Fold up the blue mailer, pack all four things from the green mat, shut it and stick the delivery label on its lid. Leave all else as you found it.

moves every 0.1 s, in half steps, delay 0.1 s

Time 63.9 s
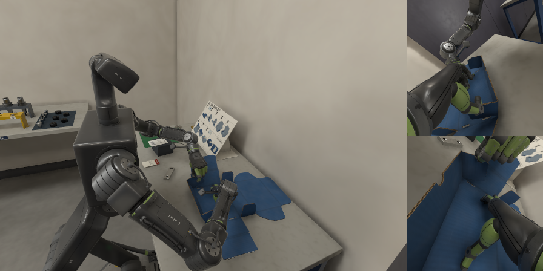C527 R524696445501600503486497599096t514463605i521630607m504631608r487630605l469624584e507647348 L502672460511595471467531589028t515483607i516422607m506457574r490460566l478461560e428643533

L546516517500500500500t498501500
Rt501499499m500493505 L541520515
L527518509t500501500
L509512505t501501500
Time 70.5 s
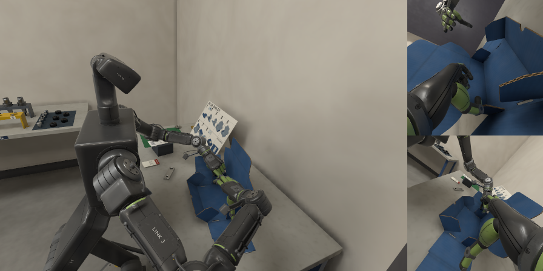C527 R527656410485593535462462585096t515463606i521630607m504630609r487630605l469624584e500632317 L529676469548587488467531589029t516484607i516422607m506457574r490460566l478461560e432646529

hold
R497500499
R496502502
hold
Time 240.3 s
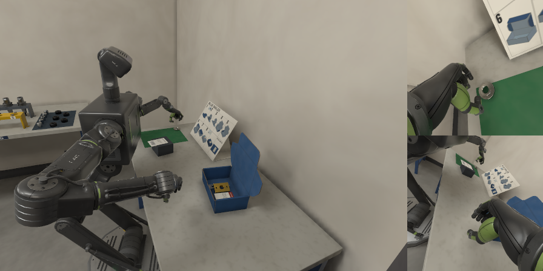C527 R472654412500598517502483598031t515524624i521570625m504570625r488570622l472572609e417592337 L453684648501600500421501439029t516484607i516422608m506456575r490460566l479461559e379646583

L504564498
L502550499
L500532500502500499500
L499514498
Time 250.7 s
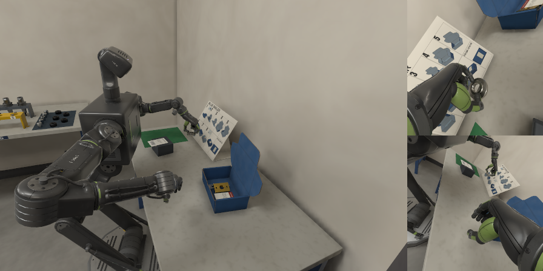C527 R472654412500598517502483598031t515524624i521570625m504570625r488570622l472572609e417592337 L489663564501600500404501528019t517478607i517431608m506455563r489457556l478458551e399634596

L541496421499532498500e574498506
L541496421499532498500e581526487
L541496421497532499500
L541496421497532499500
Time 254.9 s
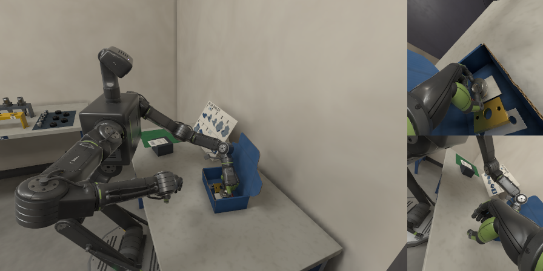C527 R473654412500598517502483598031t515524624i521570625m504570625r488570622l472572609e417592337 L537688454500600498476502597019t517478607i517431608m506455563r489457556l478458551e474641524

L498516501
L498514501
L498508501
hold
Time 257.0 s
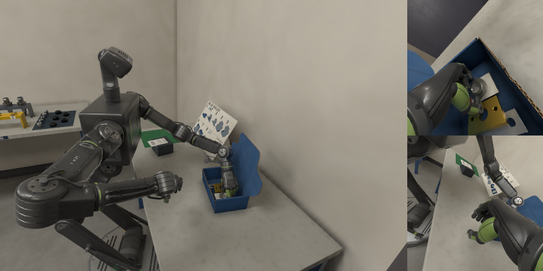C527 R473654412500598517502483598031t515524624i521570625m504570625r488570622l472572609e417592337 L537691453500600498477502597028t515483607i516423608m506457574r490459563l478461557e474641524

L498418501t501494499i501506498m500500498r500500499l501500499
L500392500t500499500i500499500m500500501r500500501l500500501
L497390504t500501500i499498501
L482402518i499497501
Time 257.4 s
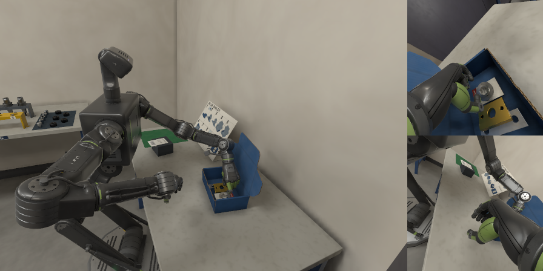C527 R473654412500598517502483598031t515524624i521570625m504570625r488570622l472572609e417592337 L537671454501600498477502597025t516481606i516425607m506457574r490460566l478461559e477635528

L464418540i500499500
L448446562e486504576
L434474575498500501500e473516589
L426492581496502502500
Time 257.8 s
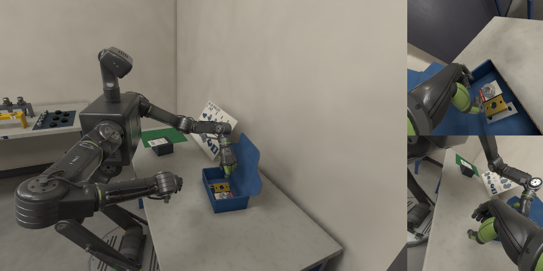C527 R473654412500598518502482598031t515524624i521570625m504570625r488570622l472572609e417592337 L529659463501600498477502597026t516482606i516424607m506457575r490459566l478461560e475635543

L425494582496502500500
L425494582496502500500
L426494581494502501500
L427494583494504501500
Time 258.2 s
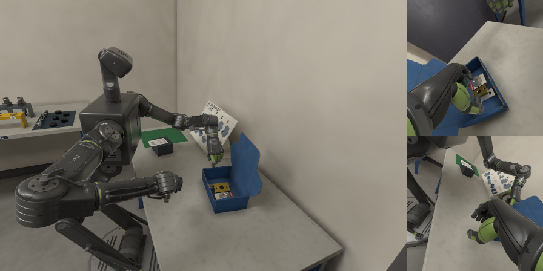C527 R473654412500598518502482598031t515524624i521570625m504570625r488570622l472572609e417592337 L511658482502600494478506597026t516482606i516424607m506457575r490459566l478461560e463640563

L427494583496504500500
L427494583496502500500
L426494581495502503500
L425494582495504503500
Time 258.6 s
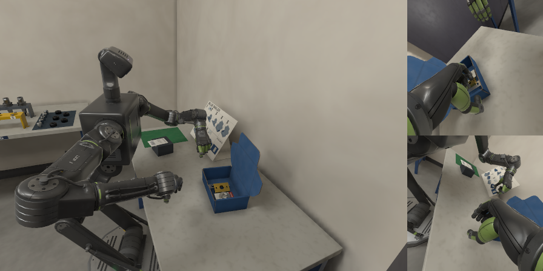C527 R473654412500598517502483598031t515524624i521570625m504570625r488570622l472572609e417592337 L498657498503600491479510597026t516482606i516424607m506457575r490459566l478461560e446640580

L425492584496504500500
L427492583496502500500
L427494583494502501500
L430496579494504501500
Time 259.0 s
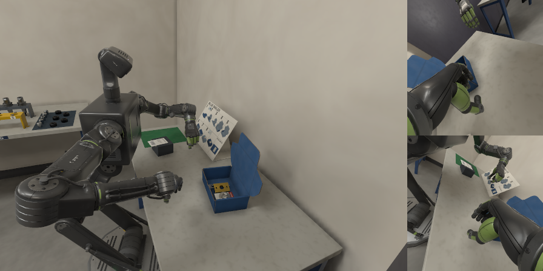C527 R473654412500598517502483598031t515524624i521570625m504570625r488570622l472572609e417592337 L482656515503599487481513597026t516482606i516424607m506457575r490459566l478461560e424630596

L433494576496504500500
L441494565496502500500
L450494552496504500500
L460496545e470326497
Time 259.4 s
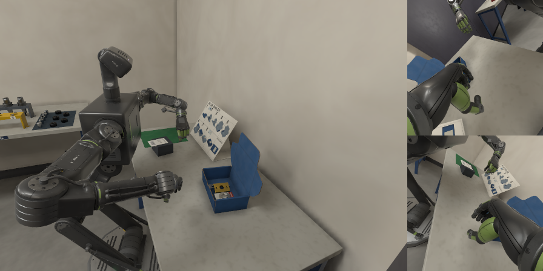C527 R472654412500598517502483598031t515524624i521570625m504570625r488570622l472572609e417592337 L469655530503599483483517597027t516482606i516424607m506457575r490459566l478461560e405598604

L466496544
L478496531
hold
hold
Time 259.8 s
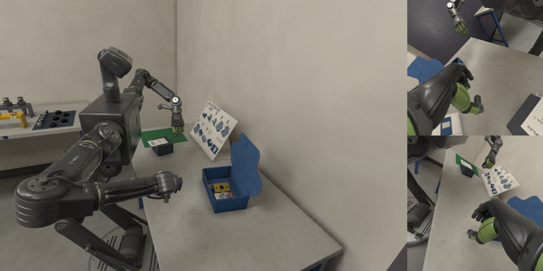C527 R472654412500598517502483598031t515524624i521570625m504570625r488570622l472572609e417592337 L463654537503598483484518597027t516482606i516424607m506457575r490459566l478461560e401581602

hold
hold
hold
hold
L501500497
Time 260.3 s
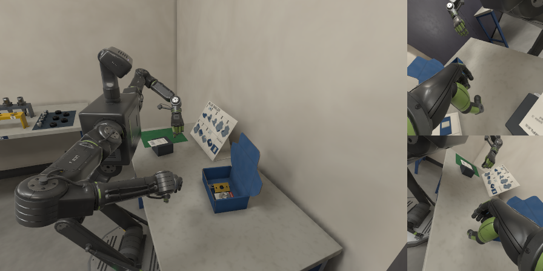C527 R472654412500598517502483598031t515524624i521570625m504570625r488570622l472572609e417592337 L463654537503598483484518597027t516482606i516424607m506457575r490459566l478461560e401581602

hold
hold
hold
B500498502
B500491508
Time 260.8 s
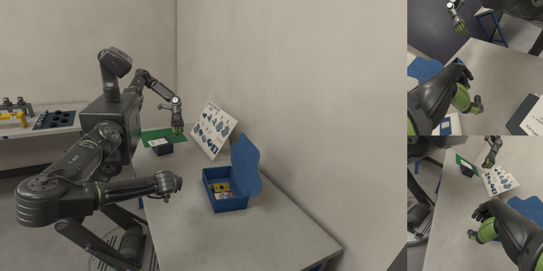C527 R472654412500598517502483598031t515524624i521570625m504570625r488570622l472572609e417592336 L463654537503598482484518597027t516482606i516424607m506457575r490459566l478461560e401582602

B500480517
B501469526
B501459534
B501451541
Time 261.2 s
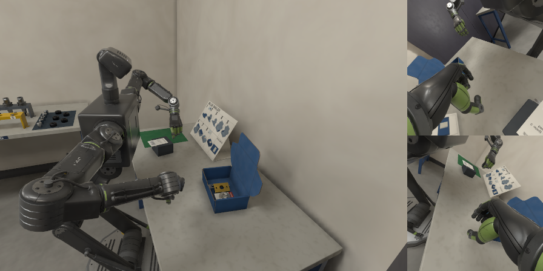C527 R477654407499599517496483598031t515524624i521570625m504570625r488570622l472572609e428592326 L460654532504598482478518596027t516482606i516424607m506457575r490459566l478461560e393582590

B502445546
B503441550
B503440551
B502441550
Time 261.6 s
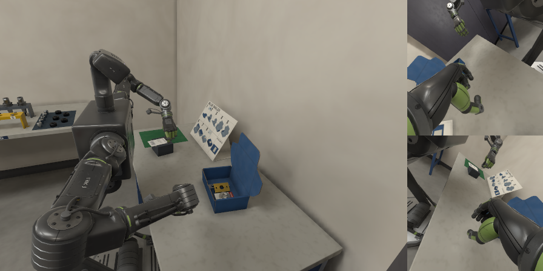C527 R488654394497598517482483597031t515524624i521570625m504570625r488570622l472572609e452592307 L454654514506598483465518592027t516482606i516424607m506457575r490459566l478461560e379582563

B502444548
B502448544
B502455537
B501465530
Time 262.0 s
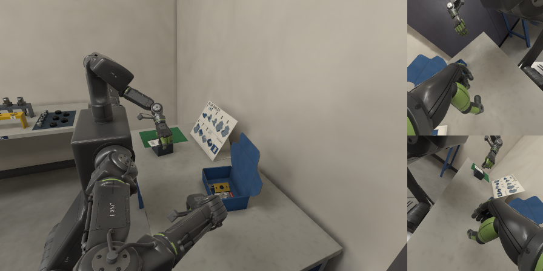C527 R501654383494598517469482593031t515524624i521570625m504570625r488570622l472572609e476592293 L451654498508598485453517586027t516482606i516424607m506457575r490459566l478461560e370582537

B500475521
B500486512
hold
hold
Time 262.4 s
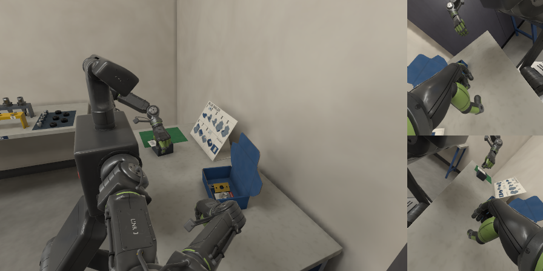C527 R507654379493598516464482592031t515524624i521570625m504570625r488570622l472572609e485592289 L450654491509598485448517584027t516482606i516424607m506457575r490459566l478461560e368582528

hold
L499498498
hold
hold
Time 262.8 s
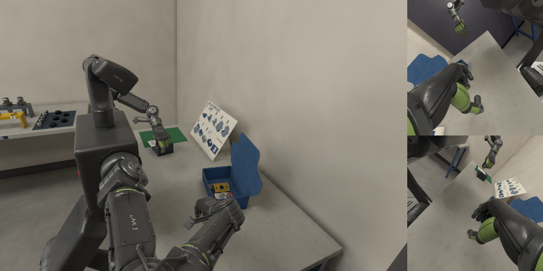C527 R507654380494598516464483592031t515524624i521570625m504570625r488570622l472572609e484592289 L450654492509598485448518584027t516482606i516424607m506457575r490459566l478461560e368582529

hold
hold
hold
L524502499501506502500t500499500i500501500e509564518
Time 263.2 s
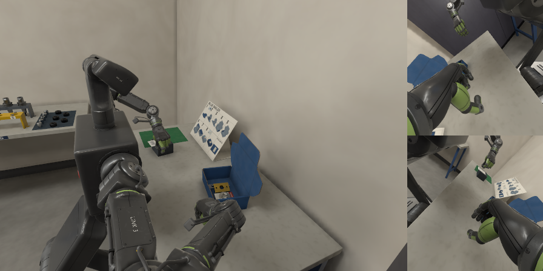C527 R507654380494598516464483592031t515524624i521570625m504570625r488570622l472572609e484592289 L450654492509598485448518584027t516482606i516424607m506457575r490459566l478461560e368582529

L551506499503510501500t500497499i500503499m500500498r500500499l501500499
L562508503505508502500t501496500i501504500m500499500r501500500l501500500e539682521
L570510506506508504500t500498500i500502500m500500499e571678507
L585510500508512503500t500496499i500504499m500500498r500500498l500499498e610650501
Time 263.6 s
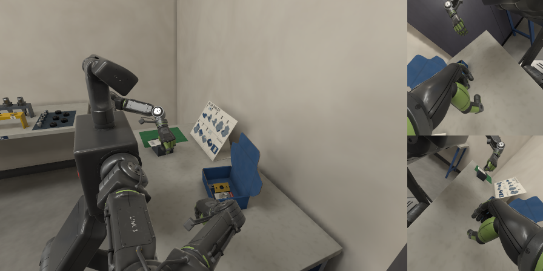C527 R507654380494598516464483592031t515524624i521570625m504570625r488570622l472572609e484592289 L460656492507599487453515587022t516479606i517427607m506456574r490459566l479461559e377616533

L597512497508514503500t500502500i500501500m500500501r499500500l500499500
L604512498511516504500t500499500i500503500m500500499r500500499l500500499
L606512499511518504500t501501501i500500501m500500501r500500501l500501501
L606512497508518503500t500497500i500503500m500500499r500500499l500501500
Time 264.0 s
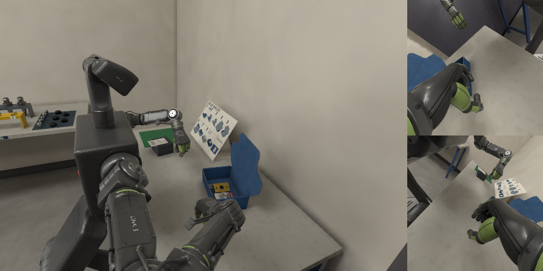C527 R507654380494598516464483592031t515524624i521570625m504570625r488570622l472572609e484592289 L484659492502600493464507593020t516478606i517430607m506457573r490459565l479461559e407634530

L604512498508516503500t501500500i500499500m500500501r500500501l500500501
L603512500510516502500i500499500
L603512500509514500500t500501500
L601514501
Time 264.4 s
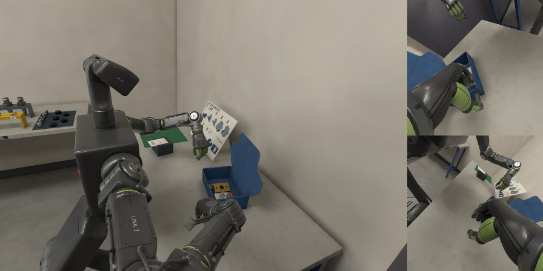C527 R507654380494598516464483592031t515524624i521570625m504570625r488570622l472572609e484592289 L504662492500600498475501597020t517478606i517429607m506457574r490460566l478461560e433635523

L590526502502502499500
L568552502
L541568502
L514560502
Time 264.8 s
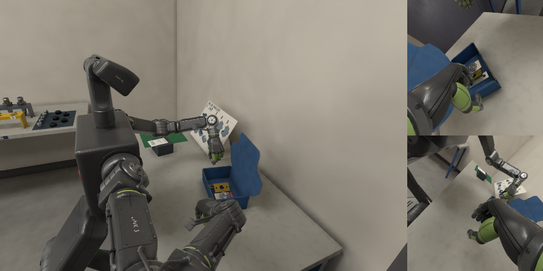C527 R507654380493598516464483592031t515524624i521570625m504570625r488570622l472572609e484592289 L522670492499600500477500597020t517478606i517429607m506457574r490459566l478461560e447634515

L501544502
L496536502
L496530500
L498516501
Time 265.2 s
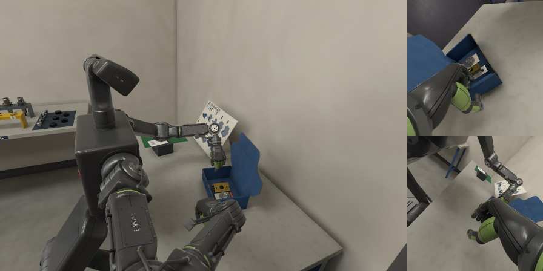C527 R507654380494598516464483592031t515524624i521570625m504570625r488570622l472572609e484592289 L523679492500600500476500597020t517478606i517429607m506457574r490459566l478461560e447637513

hold
L497506504m500500503
hold
Lt500495500i500504500
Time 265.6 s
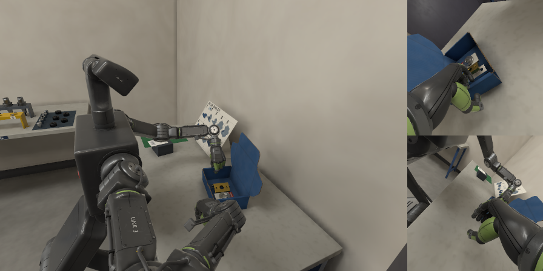C527 R507654380494598516464483592031t515524624i521570625m504570625r488570622l472572609e484592289 L523680492500600500477500597020t517478606i517429607m506457572r490459566l478461560e447637513

hold
Li500504500m500499502
Li501504500
Lt501498500i501504500
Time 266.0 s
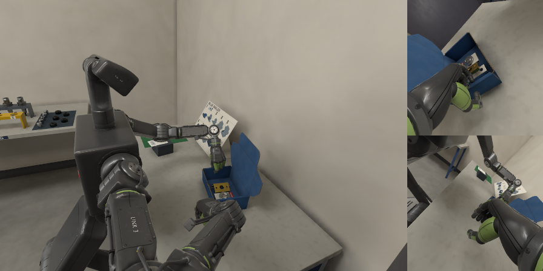C527 R507654380494598516464483592031t515524624i521570625m504570625r488570622l472572609e484592289 L523680492501600500477500597012t517473606i518435607m506456572r490459566l478461560e447637513

Li501504500
Lt500497500i500504500
Lt500497500i500504501
Lt500496500i500504500
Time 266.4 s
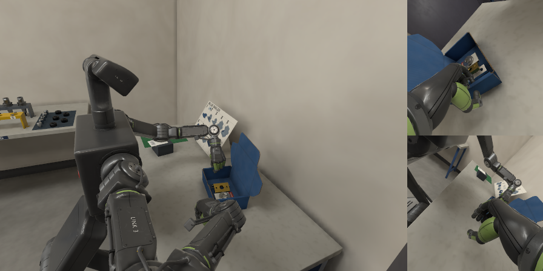C527 R507654380494598516464483592031t515524624i521570625m504570625r488570622l472572609e484592289 L523680492501600500477500597007t517470606i518439608m507456572r490459566l478461560e447637513

Li500505500
Lt500497500i500499500
Lt500497500i500499500
Lt500498500
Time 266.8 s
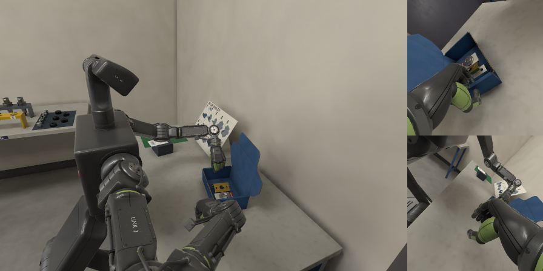C527 R507654380494598516464483592031t515524624i521570625m504570625r488570622l472572609e484592289 L523680492501600500476500597003t517466606i518439608m507456572r490459566l478461560e447637513

Lt500500499i500504499r500500499
Lt500498498i501507497m499500500r500500497l501500498
Lt501495497i502509496m500500497l501500497
Lr500500497
Lt501495498i502508497m500500497r500500497l501500497
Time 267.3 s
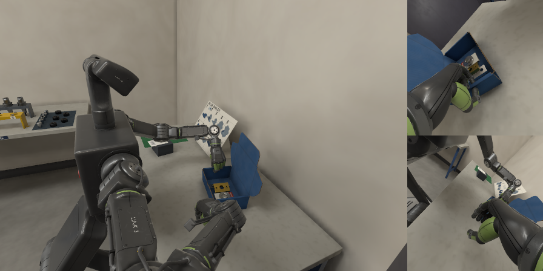C527 R507654380493598516464483592031t515524624i521570625m504570625r488570622l472572609e484592289 L524680492500600500476500597000t518464605i519442607m506456569r490460563l479461557e447638513

Li501507497m500500497r500500497
Lm500500497r500500497l500500498
Lm500500497r500500497l500500498
Lm500500497l500500498
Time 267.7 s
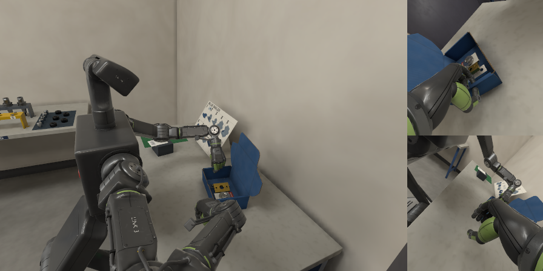C527 R507654380494598516464483592031t515524624i521570625m504570625r488570622l472572609e484592289 L524680492500600500476500597000t518463605i519442607m506456565r490460560l479461554e447638513

Lm500499498r500499497l500499498
hold
hold
L482502500500494500500m500499499r499499499l500499499
L471502495500488500500
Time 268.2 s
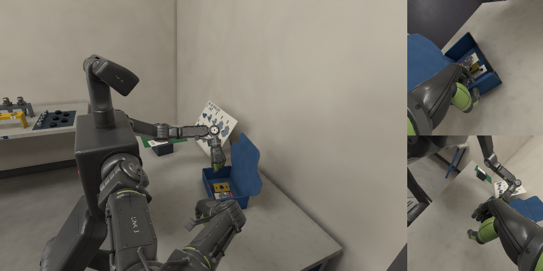C527 R507654380493598516464483592031t515524624i521570625m504570625r488570622l472572609e484592289 L523680492500600500476500597000t518463605i519442607m506455563r490459557l479460552e446638513

L466502490500486500500
L468502489500484500500r500498499l500499499
L468502489500484500500
L468502489500486500500
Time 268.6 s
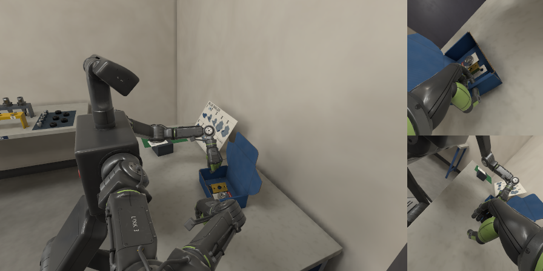C527 R507654380494598516464483592031t515524624i521570625m504570625r488570622l472572609e484592289 L517680490500600500466500594000t518464605i519443607m506455563r490457556l478458551e437642517

L468502489498486501500
L469502491498486501500
L478502495
hold
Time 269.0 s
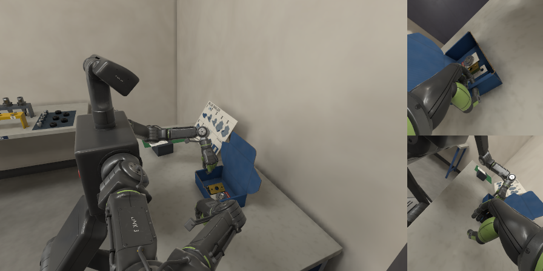C527 R507654380493598516464483592031t515524624i521570625m504570625r488570622l472572609e484592289 L512680487500600499457501590000t518464605i519443607m506455563r490457556l478458551e431644519

hold
Lt501496499i501505498
Lt500499499i500502499
Lt500501500i500499500
Lt500504502i500497500
Lt500506502i499494500
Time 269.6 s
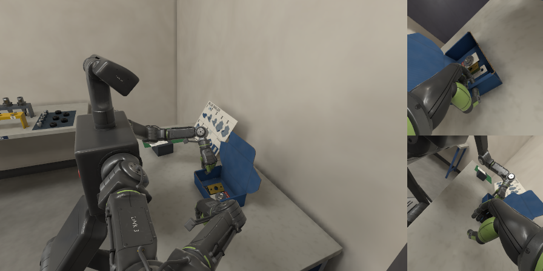C527 R507654380493598516464483592031t515524624i521570625m504570625r488570622l472572609e484592289 L511681487500600499457501590001t518465605i519442607m506455563r490457556l478458551e431644519

Lt499511502i498488500m500501505r500502504l500502504
Lt499508501i498490500m500502507r500501503l500501503
Li499494500m500502507r500502507l501502506
Lt500501499m500500507r500501504l501500503
